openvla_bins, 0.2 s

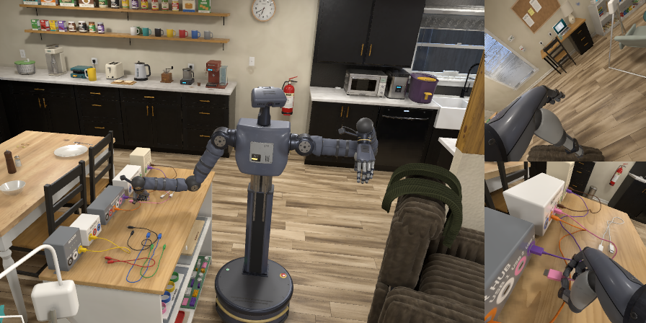R -630 246 2200, -37 86 36, 24 -29 93, 0, tips 17 36 106, 19 53 108, 6 44 67, -10 41 60, -21 40 55. L 517 58 1659, -4 91 42, 12 -41 90, 96, tips 15 12 123, 21 -106 124, 4 -106 125, -13 -107 122, -28 -104 102. Base. Camera 1198, 4 -91 -42

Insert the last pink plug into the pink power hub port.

126 129 128 128 128 128 0 128 128 128 128 128 128 128 128 128 128 128 128 128 128 128 128 128 128 128 128 128 255 128 128 128 128 128 128 128 128 128 128 128 128 128 128 128 128 128 128
